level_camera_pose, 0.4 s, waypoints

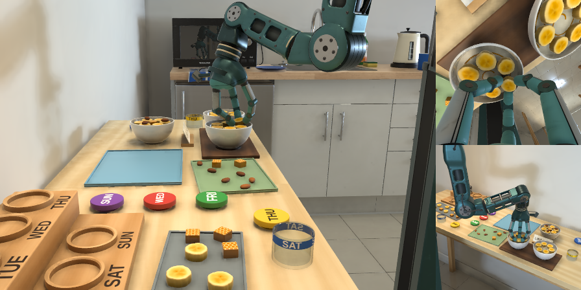R 52 206 1021, 24 96 17, 84 -29 46, 24, tips 0 -20 152, 17 10 152, -18 10 152. Base. Camera 1109, 0 26 96, 100 0 0
R513552505524596517584471546024t500500500i500500500m500500500 B500500500

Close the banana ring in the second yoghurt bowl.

R513553505524596517584471546026t500499500i501501500m499501500
